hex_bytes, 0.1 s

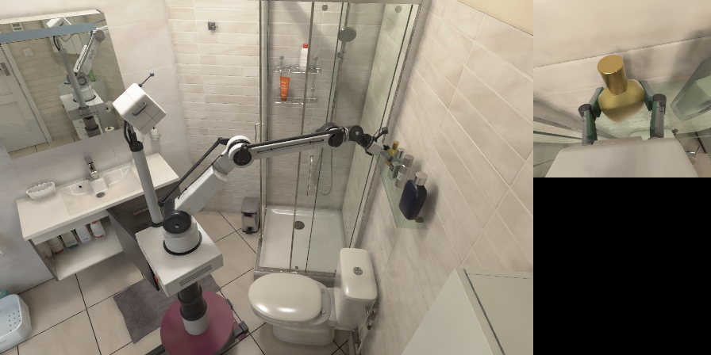R 613 838 1231, 88 46 -8, -9 0 -100, 63. Base. Camera 2299, 0 62 79, 100 -1 0

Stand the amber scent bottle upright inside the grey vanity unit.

81B8007F480080080092C800800800
